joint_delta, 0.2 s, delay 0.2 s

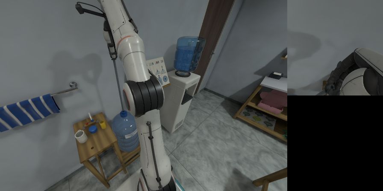R joints 12 15 39 -40 108 -27, 626 -126 544, 0 0 -100, 93 -37 0, 6, tips 22 52 177, 34 82 179, 9 75 178, -15 61 79, -31 59 72. Torso joints 396. Base. Camera 11 104 698, 64 -48 -60, -60 -80 0

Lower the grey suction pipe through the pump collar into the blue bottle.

R513513480504509484494t502510497i498490497m500500500r500500499l501499501 B500500500
